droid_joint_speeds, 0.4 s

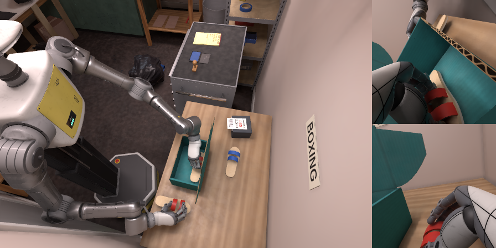R joints -17 14 5 107 46 -29 22, 511 -352 46, 51 59 -63, 84 -51 19, 33, tips 14 25 134, 25 71 135, 5 78 137, -11 78 131. L joints 46 6 -52 63 72 -51 -77, 639 -138 36, 31 -20 -93, 36 93 -8, 40, tips 14 -20 134, 25 -77 136, 7 -75 135, -11 -81 131. Torso joints 927. Base. Camera 588 -522 1083, 1 52 -85, 99 -11 -6

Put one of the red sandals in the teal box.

[0.00, 0.00, 0.00, 0.00, 0.00, 0.00, 0.00, 0.69, 0.000, -0.007, 0.000, 0.000, 0.003, 0.000, 0.000, 0.006, 0.003, 0.000, 0.000, 0.000, 0.00, -0.01, 0.00, -0.02, 0.00, 0.00, -0.01, 0.76, 0.004, 0.018, 0.002, 0.000, -0.007, 0.001, 0.002, -0.003, 0.002, 0.000, 0.000, 0.000, 0.000, 0.000, 0.000, 0.000]
